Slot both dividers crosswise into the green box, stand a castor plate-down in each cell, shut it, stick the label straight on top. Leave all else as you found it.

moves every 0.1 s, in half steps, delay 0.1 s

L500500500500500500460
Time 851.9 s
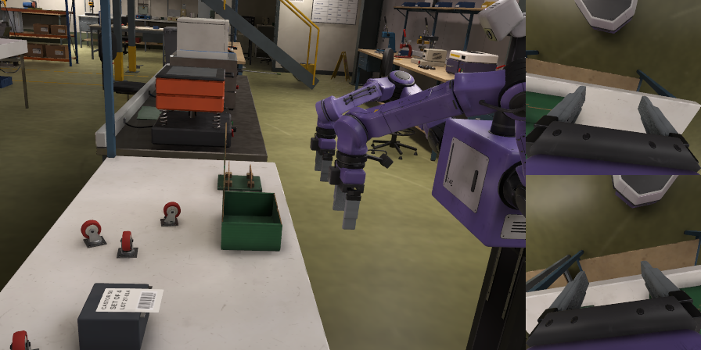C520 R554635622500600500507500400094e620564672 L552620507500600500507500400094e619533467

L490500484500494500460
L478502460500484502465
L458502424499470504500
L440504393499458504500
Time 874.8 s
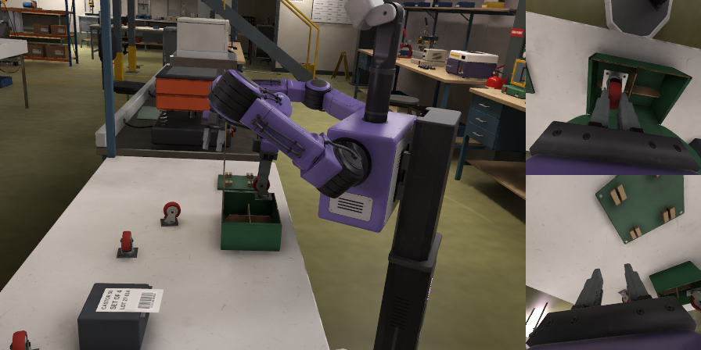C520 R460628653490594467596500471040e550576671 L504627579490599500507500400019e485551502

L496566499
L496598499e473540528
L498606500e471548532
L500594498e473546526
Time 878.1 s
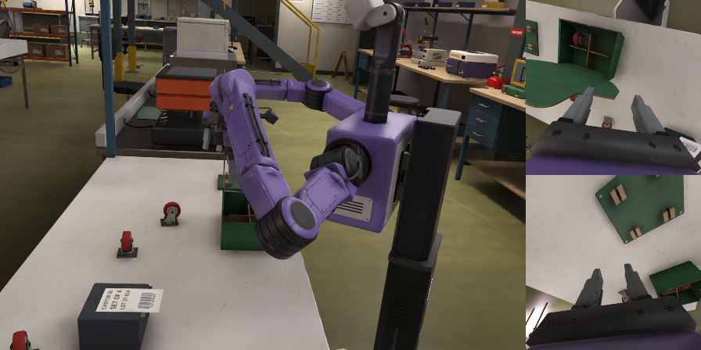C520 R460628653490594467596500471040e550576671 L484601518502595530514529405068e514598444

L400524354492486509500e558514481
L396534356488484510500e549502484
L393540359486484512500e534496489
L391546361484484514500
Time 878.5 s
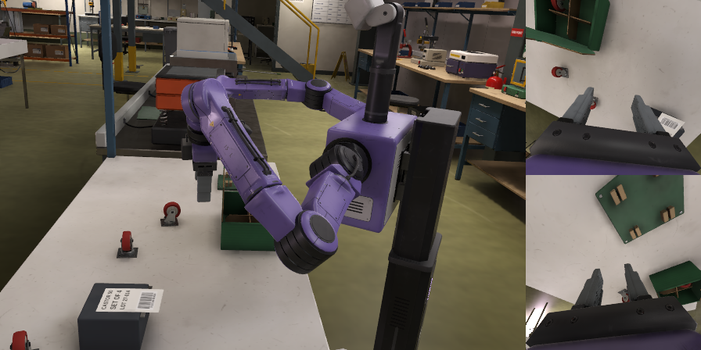C520 R460628653490594467596500471040e550576671 L468604495496596527520527406068e523603441

L390552363481484515500
L388556366479482515500
L388560368479482515500
L387562370477482515500
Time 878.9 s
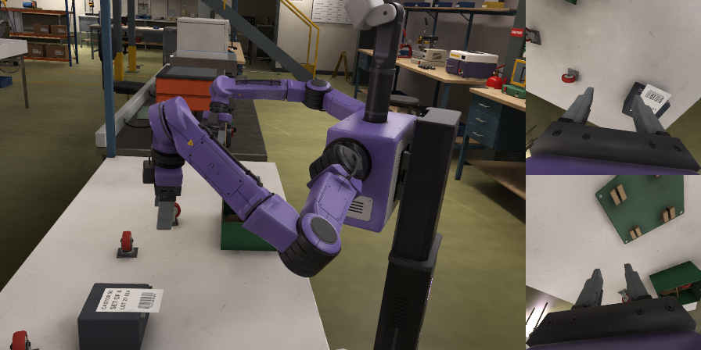C520 R460628653490594467596500471040e550576671 L450613473486598518526521406068e525604441

L387562370477482515500
L387562370475482514500e461502514
L388562368475482514500e462486512
L387564370475482514500e455472513
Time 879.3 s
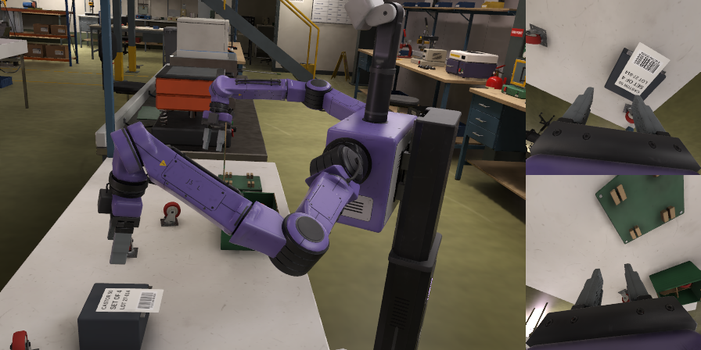C520 R460628653490594467596500471040e550576671 L432623453479598505534512407068e520605442

L387564370475484514500
L396560378477484515500
L408552390480486513500
L429546414482490511500
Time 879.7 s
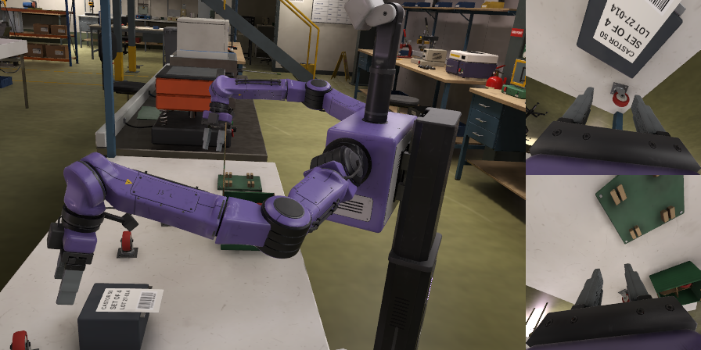C520 R460628653490594467596500471040e550576671 L414633433473596492542504409068e512598445

L451542441487494508500
L471534467
L484522483
hold
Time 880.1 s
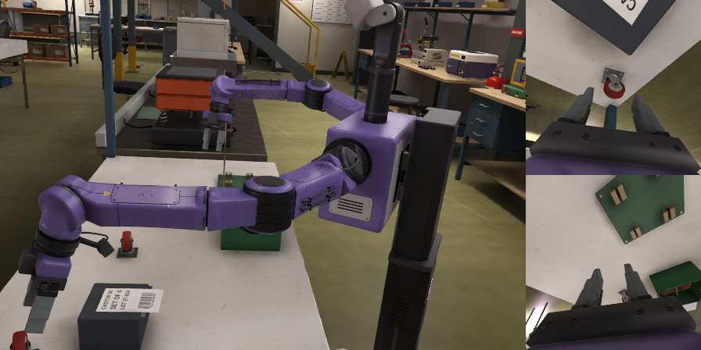C520 R460628653490594467596500471040e550576671 L406639424470594485545500411068e505589449

hold
hold
hold
L491524492500512500500
L480550485500522500500
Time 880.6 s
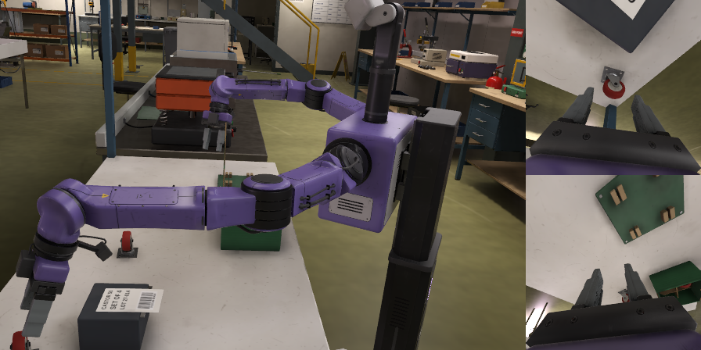C520 R460628653490594467596500471040e550576671 L405641424469594485545500411068e504589449

L473572481
L470572483500512500500
L477552490
L488528496500502502500
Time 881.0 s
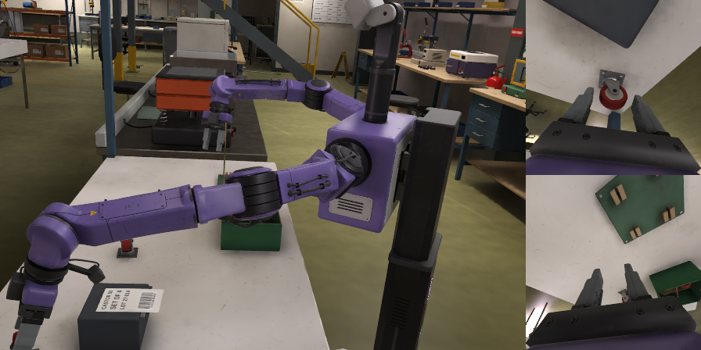C520 R460628653490594467596500471040e550576671 L401651421469594488536500407068e498586454

hold
hold
hold
hold
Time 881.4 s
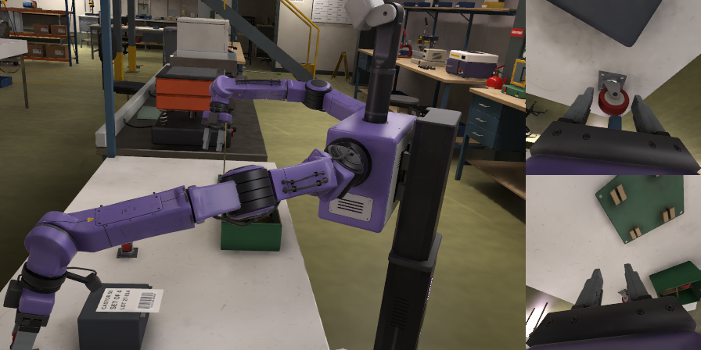C520 R460628653490594467596500471040e550576671 L400653421468594488536500407068e495587456

L500500500500500500460
L500500500500500500460
L500498500500500500460
L500500500500500500490
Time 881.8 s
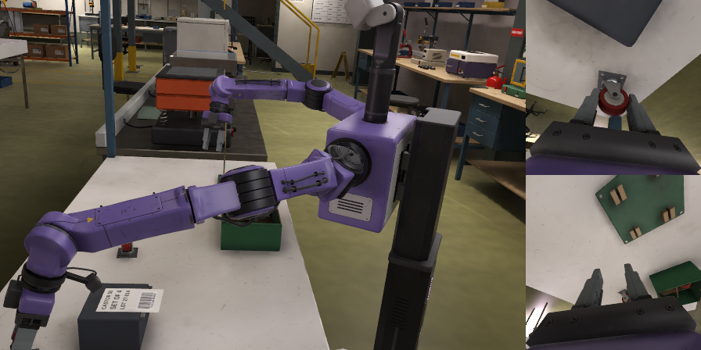C520 R460628653490594467596500471040e550576671 L400654421468594488536500407049e496587456

L501486504500502500490
L502462512500504500490
L507436534500510500500
L512420565502518502500
